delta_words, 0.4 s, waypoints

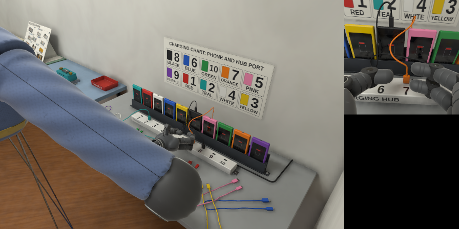R 68 712 930, 64 25 73, 75 0 -66, 27, tips 0 -25 158, 15 24 160, -15 25 159. Base. Camera 1661, 0 54 84, 100 -1 0

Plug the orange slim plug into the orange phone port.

R right 23 down 29 away 6 tipnear 3 tipleft 3 close 1t500499501i500500501m500499501 B500500500
